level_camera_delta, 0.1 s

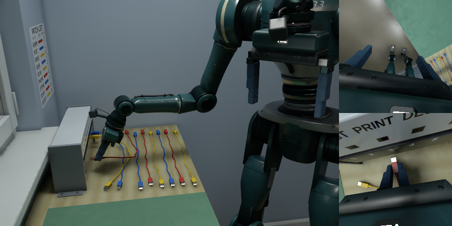R -274 553 1138, -49 87 -7, -14 1 99, 14. L 191 189 573, 0 100 0, -73 0 68, 110. Base. Camera 615, -1 33 94, 100 4 0

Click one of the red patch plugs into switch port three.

R491500499500500500486 L500500500 B500500500
